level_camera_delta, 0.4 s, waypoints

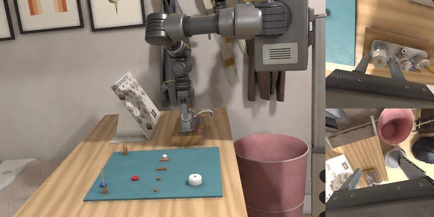R 290 165 1920, 0 100 0, 99 0 -14, 110. L 56 455 1525, 0 100 0, 14 0 99, 53. Base. Camera 575, -3 26 96, 99 10 0

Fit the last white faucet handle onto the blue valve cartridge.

R500500500500500500500 L500485500500501500499 B500500500
